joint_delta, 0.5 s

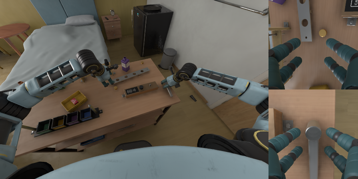R joints 58 72 -75 111 -117 60 -57, 499 -308 42, 37 7 -93, 18 -98 0, 40, tips 19 -28 131, 19 28 131, -19 28 131, -19 -28 131. L joints 69 40 -70 112 -123 85 -102, 517 93 150, 42 -13 -90, -90 -21 -38, 41, tips 19 28 131, 19 -28 131, -19 -28 131, -19 28 131. Torso joints 678. Base. Camera 125 -11 567, 57 -8 -82, -14 -99 0

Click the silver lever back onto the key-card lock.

R498499499499497497501491t500504500i500495500m500495500r500505500 L500500500500500500500501t500500499i500500500m500500500r500500500 B500500500
